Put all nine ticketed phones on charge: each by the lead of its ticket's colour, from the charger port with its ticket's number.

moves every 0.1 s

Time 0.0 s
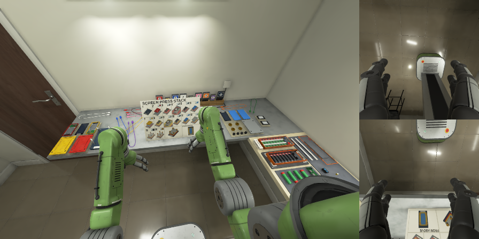C543 R533652351500600500401500484126t518426647i518574647m482574647r482426647e544612278 L439652318500600500599500516126t518574647i518426647m482426647r482574647e449616246

R500499499 L500499499
R500497499 L500497499
R500490499e500491501 L500490499e500491501
R500481499e500483501 L500481499e500483501
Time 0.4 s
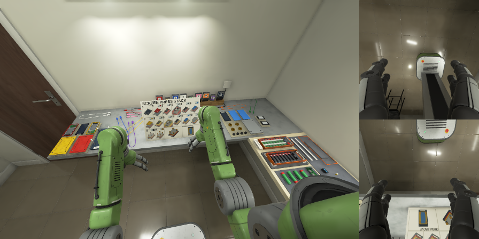C543 R533651351500600500401500484126t518426647i518574647m482574647r482426647e544612278 L439651318500600500599500516126t518574647i518426647m482426647r482574647e449616246

R500474499e500476501 L500474499e500476501
R500474498e500476501 L500474499e500475501
R501475499e500476500 L500476499e500476500
R501480499e500479500 L500480499e500480500
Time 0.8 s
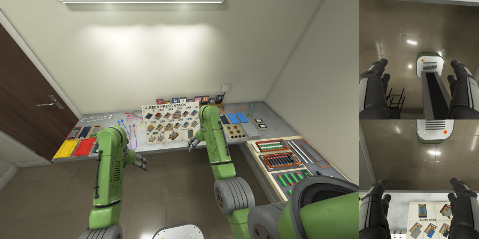C543 R533651351500600500401500484126t518426647i518574647m482574647r482426647e544612278 L439651318500600500599500516126t518574647i518426647m482426647r482574647e449616246

R500488499e500486500 L501488499e501486499
Le500494499
hold
L500499499
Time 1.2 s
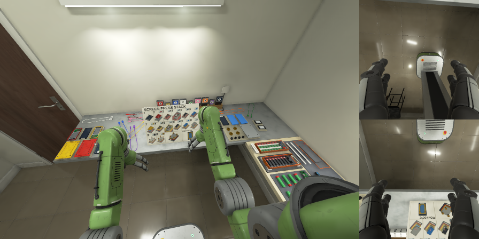C543 R533652351500600500401500484126t518426647i518574647m482574647r482426647e544612278 L439652318500600500599500516126t518574647i518426647m482426647r482574647e449615246

hold
hold
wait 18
R504499505502496499500t500505500i500495500m500495500r500505500 L496496498502498504500t500494500i500506500m500506500r500494500
R509499512504491498500t500511500i500489500m500489500r500511500 L492492496505496508500t500489500i500511500m500511500r500489500
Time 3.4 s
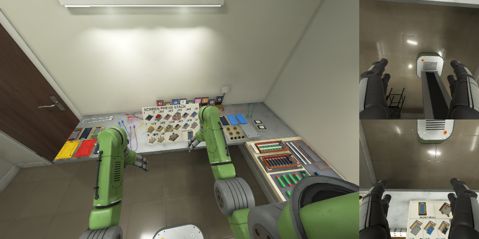C543 R533652351500600500401500484126t518426647i518573647m482573647r482427647e544612278 L439652318500600500599500516126t518574647i518426647m482426647r482574647e449615245

R515497519506485496500t500511500i500489500m500489500r500511500 L486487494508493512500t500489500i500512500m500512500r500488500
R520495523508480495500t500509499i500489499m500489499r500511499 L481483494510490516500t500491500i500511500m500511500r500489500
R525490524508475494500t500507500i500489500m500489500r500511500 L476479495512486518500t500494500i500511500m500511500r500489500
R529486523507473493500t500505500i500489500m500489500r500511500 L472476496513483519500t500495500i500511500m500511500r500489500
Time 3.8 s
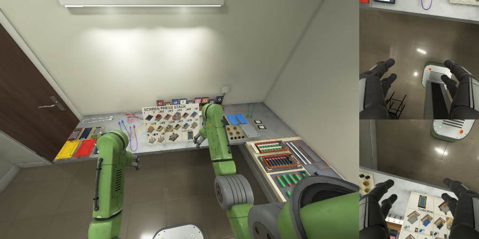C543 R541650361505599510410509457100t518441647i518557647m482557647r482443647e545612282 L431645316477597512593518532100t518559647i518443647m482443647r482557647e450618239

R532482521506472491500t500506500i500488500m500488500r500512500 L467474500513481517500t500495500i500511500m500511500r500489500
R534482518506472490500t500507500i500489498m500489498r500511498e507497507 L463472505513479515500t500493500i500511498m500511498r500489498e500502502
R536481515505473489500t500508500i500489493m500489493r500511493 L457471509513478512500t500492499i500511493m500511493r500489493
R539481512504474489500t500508500i500488487m500488487r500512487 L452471509513478509500t500491500i500512488m500512488r500488488
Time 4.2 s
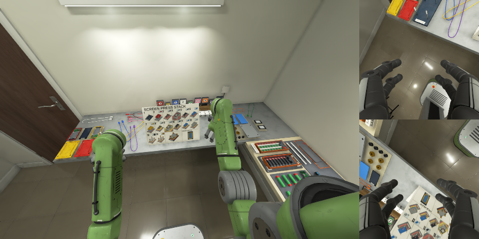C543 R555643370511597521436524427077t518449647i518542644m482542644r482458644e548609284 L415633318453586519574527561078t518551647i518457644m482457644r482543644e450619241

R543480508503474487500t500508497i500488486m500488486r500512486 L448472505512479505500t500491497i500512486m500512486r500488486
R547481502502474485500t500509494i500489491m500489491r500511491 L446474497511481502500t500491494i500511490m500511490r500489490
R551482494501475484500t500509491i500489496m500489496r500511496 L446476485511482501500t500491491i500511495m500511495r500489495
R554482488499476483500t500511488i500490499m500490499r500510499 L447479475510483501500t500490488i500510499m500510499r500490499
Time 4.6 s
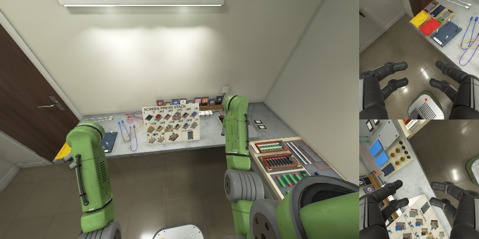C544 R575635372520593530472535410051t518461641i518528631m482528631r482472631e552607282 L393622317444581518553519583051t518539641i518472631m482472631r482528631e446618247

R556484481497478482500t500511489i500494499m500494499r500506499 L450485466509484501500t500489490i500505500m500505500r500495500
R556485477496480481500t500509494i500495500m500494500r500506500 L452490462508485501500t500491494i500505500m500505500r500495500
R554487473495483482500t500506498i500496500e504500490 L453496460507485501500t500493498i500505500m500505500r500495500e486514501
R553488470493485482500t500505500 L452499460506485501500t500493499
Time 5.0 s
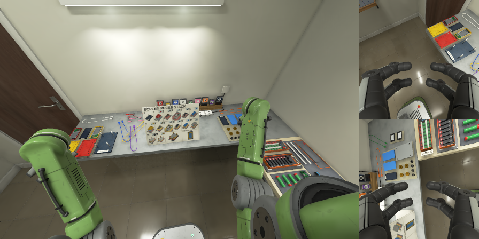C543 R595630365532589533504534406033t518472631i518521631m482521631r482479631e556607277 L375618305440579515536509593033t518528631i518479631m482479631r482521631e441621247

R551488467492486482500t500505500m500498500r500502500 L449501465505486501500t500494500
R549488465491487482500t500503499m500499499r500501499 L448502470504486501500t500495500
R547486462490489483500t500506497i500493496m500492496r500508496 L452501476504488501500t500496500
R544486460489491484500t500503500i500499500m500499500r500501500 L460501483503491501500t500499499i500503499m500503499r500497499
